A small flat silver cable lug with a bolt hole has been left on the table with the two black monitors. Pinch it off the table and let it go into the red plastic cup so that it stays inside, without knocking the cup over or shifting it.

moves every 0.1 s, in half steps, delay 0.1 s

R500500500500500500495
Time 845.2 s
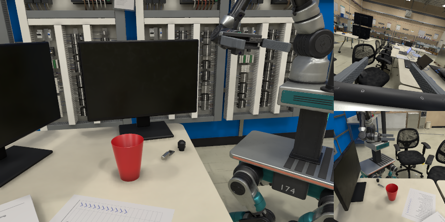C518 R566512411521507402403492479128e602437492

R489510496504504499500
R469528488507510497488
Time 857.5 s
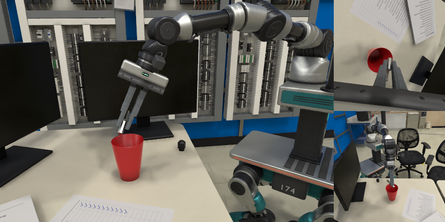C518 R467566400459590487412457480014e576496446

R500498500556376518500
R500498500556374518500
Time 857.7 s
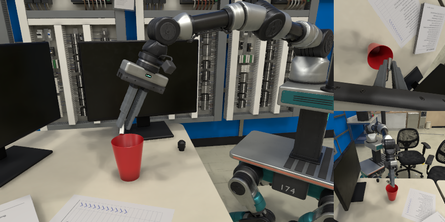C518 R467566400459590487427459446014e576495447

R500498500556374518500
R500500500550388517500
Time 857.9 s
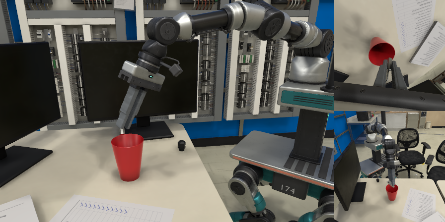C518 R467566400459590487453467418014e575495447

R498500500541410514500
R500500500528440509500
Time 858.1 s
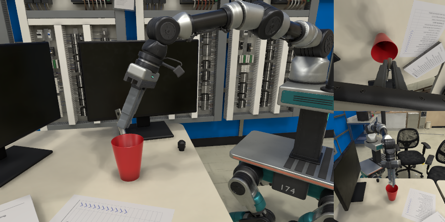C518 R467566400459590487492482402014e574494448

hold
hold
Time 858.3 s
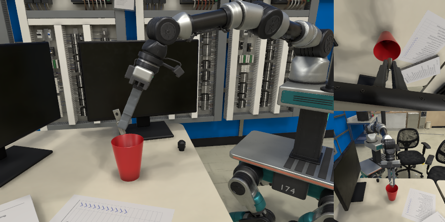C518 R467566400459590487506488401014e574494449

hold
hold
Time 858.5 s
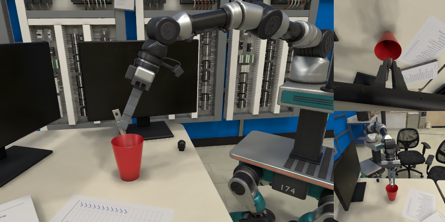C518 R467566400459590487511491401014e574494449

hold
R500516500
R498534500
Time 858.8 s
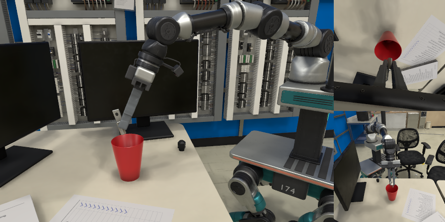C518 R467566400459590487512491401014e574494449

R498560500
R498578498
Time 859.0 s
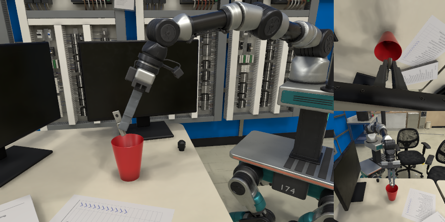C518 R467568400459590487512491401014e574495448

R500592500
R500594500
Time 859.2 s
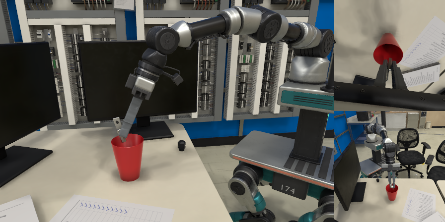C518 R467574400459591487511491401014e574498448

R500582500
R500566500
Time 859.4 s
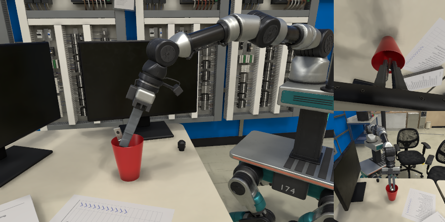C518 R467582400459591487511491401014e573502448

R500546500
R500530500
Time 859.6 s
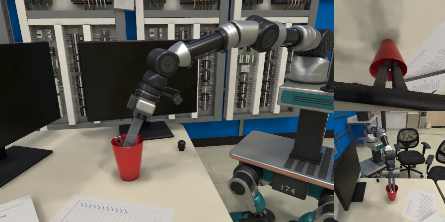C518 R467589400459590487511491401014e572506448

hold
R500506500
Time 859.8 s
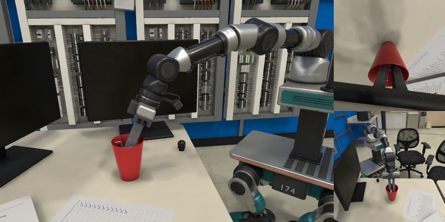C518 R467591400459590487511491401014e572507448

hold
hold
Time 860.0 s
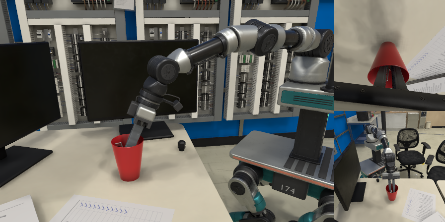C518 R467591400459590487511491401014e572508448

hold
hold
R500500500500500500510
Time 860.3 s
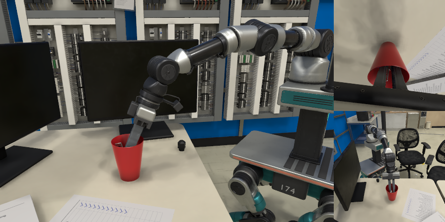C518 R467592400459590487511491401014e572508448

R500500500500500500508
hold
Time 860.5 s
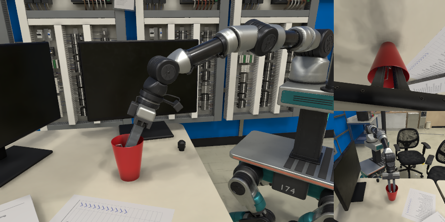C518 R467592400459590487511491401022e572508448

hold
R500488500
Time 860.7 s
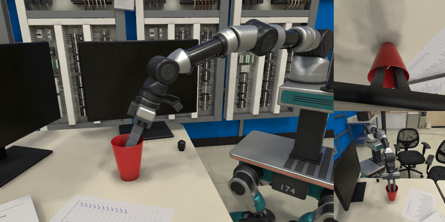C518 R467592400459590487511491401022e572508448

R500464500
R500428500
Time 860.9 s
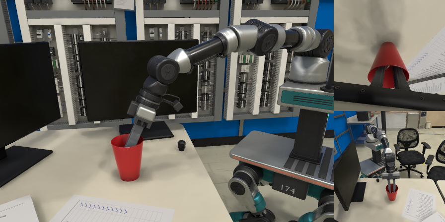C518 R467591400459590487511491401022e572507448

R500396500
R504374501e520428496
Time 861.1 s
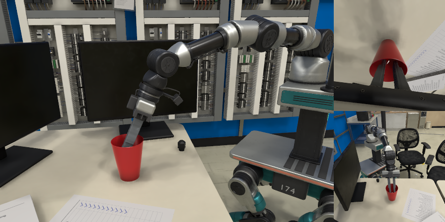C518 R467585400459590487511491401022e573504448

R509364504e524418499
R523372512500500500540e534400496
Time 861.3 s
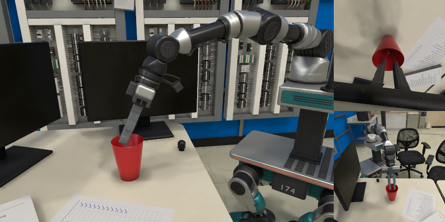C518 R467574400459590487512491401022e574499448

R539394521500500500540e547382499
R550424525500500500540e555384500
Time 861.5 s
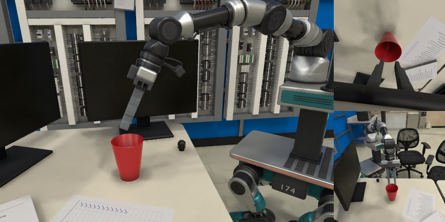C518 R468564401459590487512491401043e576491447

R552448525500500500523
R539470521
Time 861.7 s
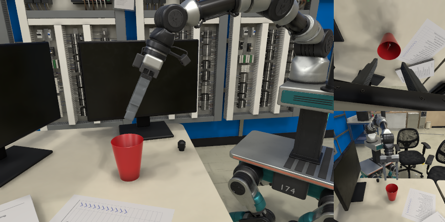C518 R473557403459590486512490401077e581481447

R523486512
hold
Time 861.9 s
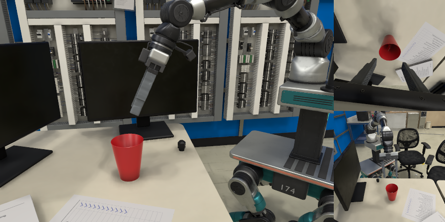C518 R476555405458590486512490401077e584474448

R504500501
hold
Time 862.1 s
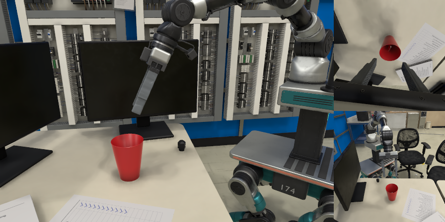C518 R476555405459590486512491401077e585472448

hold
hold
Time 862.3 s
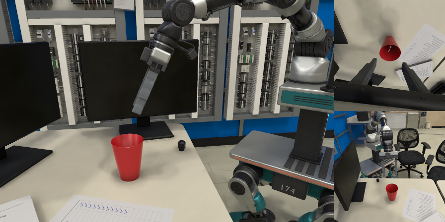C518 R477555405459590487512491401077e585472448

hold
hold
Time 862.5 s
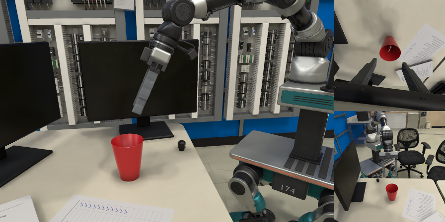C518 R477555405459590487512491401077e585472448

hold
hold
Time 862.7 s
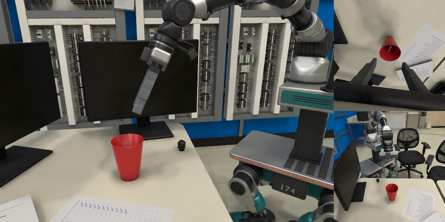C518 R477555405459590487512491401077e585472448

hold
hold
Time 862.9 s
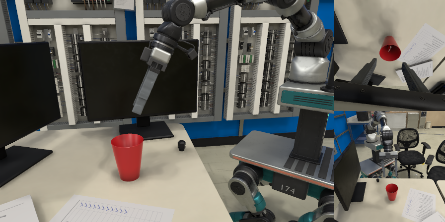C518 R477555405459590487512491401077e585472448

done
